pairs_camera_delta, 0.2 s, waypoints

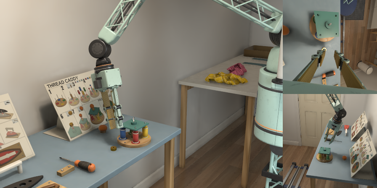R -116 132 1582, 20 98 4, 63 -10 -77, 41. Base. Camera 713, -1 -96 -29

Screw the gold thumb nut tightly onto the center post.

position x=-7 y=+14 z=-3 rotation rx=+3.9 ry=-17.9 rz=+1.9 | base forward=+0 left=+0 turn_left=+0.0
